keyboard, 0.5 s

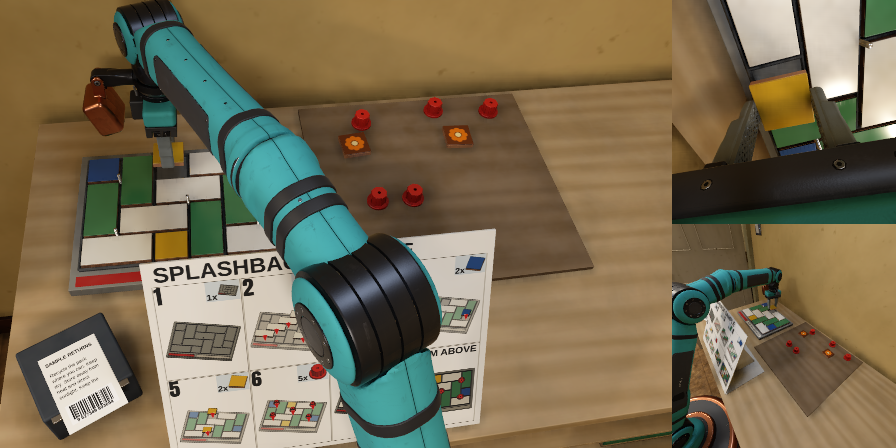R -233 817 741, -2 100 -9, 15 -9 -98, 49. Base. Camera 884, 5 81 59, 100 -6 0

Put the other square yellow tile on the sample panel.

> a1 f18 s1 x9
